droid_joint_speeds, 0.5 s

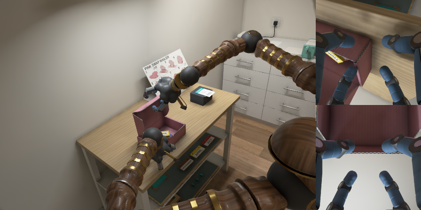R joints 28 102 -91 113 50 -81 45, 785 2 1074, 77 2 -64, 43 72 54, 72, tips 0 -46 179, 46 0 178, 0 45 178, -46 -1 179. L joints 59 87 -101 122 69 -51 30, 668 139 864, 37 -40 -83, -66 51 -55, 73, tips 0 46 179, 46 0 179, 0 -46 179, -46 0 179. Torso joints 219. Base. Camera 57 703 1683, 60 -59 -54, -74 -67 -10

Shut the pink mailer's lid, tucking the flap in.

[-0.14, 0.01, 0.21, -0.59, 0.84, -0.14, -0.62, 0.63, 0.000, 0.000, 0.000, 0.000, 0.000, 0.000, 0.000, 0.000, 0.000, 0.000, 0.000, 0.000, 0.00, 0.00, 0.00, 0.00, 0.00, 0.00, 0.00, 0.71, 0.000, 0.000, 0.000, 0.000, 0.000, 0.000, 0.000, 0.000, 0.000, 0.000, 0.000, 0.000, 0.000, 0.000, 0.000, 0.000]
